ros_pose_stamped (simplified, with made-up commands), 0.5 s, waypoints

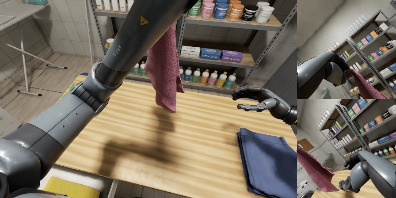R 497 -272 1103, 0 97 -26, 100 0 1, 45, tips 16 16 123, 26 77 125, 6 78 124, -15 78 121. L 555 43 1419, 64 0 -77, -77 -1 -64, 0, tips 15 -44 121, 25 -58 125, 6 -55 124, -13 -51 121. Base. Head 8 50. Camera 127 10 1496, 64 9 -77, 14 -99 0
right_pose: {position: {x: 0.4971, y: -0.2725, z: 1.1027}, orientation: {x: -0.558, y: -0.563, z: -0.434, w: 0.428}}
right_gripper: {position: 0.0449}
right_thumb: {thumb_x: 0.0165, thumb_y: 0.0162, thumb_z: 0.1233}
right_index: {index_x: 0.0263, index_y: 0.0774, index_z: 0.1248}
right_middle: {middle_x: 0.0056, middle_y: 0.0776, middle_z: 0.1245}
right_ring: {ring_x: -0.0153, ring_y: 0.0776, ring_z: 0.1209}
left_pose: {position: {x: 0.5555, y: 0.0434, z: 1.4191}, orientation: {x: -0.669, y: 0.660, z: -0.242, w: 0.242}}
left_gripper: {position: 0.0000}
left_thumb: {thumb_x: 0.0155, thumb_y: -0.0439, thumb_z: 0.1210}
left_index: {index_x: 0.0245, index_y: -0.0585, index_z: 0.1248}
left_middle: {middle_x: 0.0056, middle_y: -0.0553, middle_z: 0.1239}
left_ring: {ring_x: -0.0129, ring_y: -0.0512, ring_z: 0.1210}
base: {forward: 0.0000, left: 0.0000, turn_left: 0.000}
head: {pan: 0.139, tilt: 0.873}

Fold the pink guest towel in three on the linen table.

right_pose: {position: {x: 0.4964, y: -0.2726, z: 1.1033}, orientation: {x: -0.558, y: -0.562, z: -0.434, w: 0.428}}
right_gripper: {position: 0.0444}
right_thumb: {thumb_x: 0.0166, thumb_y: 0.0168, thumb_z: 0.1233}
right_index: {index_x: 0.0262, index_y: 0.0772, index_z: 0.1248}
right_middle: {middle_x: 0.0056, middle_y: 0.0777, middle_z: 0.1245}
right_ring: {ring_x: -0.0152, ring_y: 0.0774, ring_z: 0.1209}
left_pose: {position: {x: 0.5565, y: 0.0441, z: 1.4198}, orientation: {x: -0.668, y: 0.660, z: -0.244, w: 0.242}}
left_thumb: {thumb_x: 0.0205, thumb_y: -0.0655, thumb_z: 0.1110}
left_index: {index_x: 0.0226, index_y: -0.0403, index_z: 0.1170}
left_middle: {middle_x: 0.0056, middle_y: -0.0494, middle_z: 0.1211}
left_ring: {ring_x: -0.0131, ring_y: -0.0521, ring_z: 0.1211}
base: {forward: 0.0002, left: 0.0000, turn_left: -0.001}
